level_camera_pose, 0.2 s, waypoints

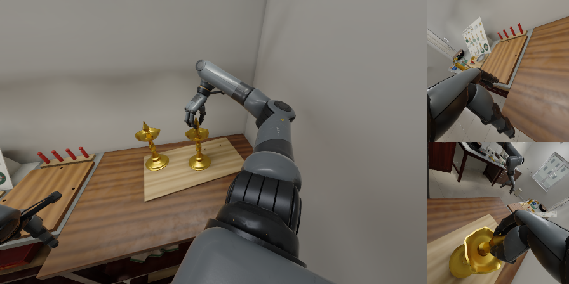R -79 350 593, -1 100 -1, -74 -1 -67, 21, tips 16 29 123, 25 66 124, 6 66 124, -14 42 57. L -496 461 164, 0 100 0, 91 0 -42, 96, tips 17 13 122, 29 -106 123, 6 -107 125, -18 -107 121. Base. Head -65 38. Camera 620, 0 61 79, 100 0 0
R480587398499600499426499433021t500500500i500500500m500500500r500500500 L376615291500600500591500458096t500500500i500500500m500500500r500500500 B500500500 E500500

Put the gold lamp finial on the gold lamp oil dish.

R481588398499600499426499433006t505532487i499482494m500484494r500499500
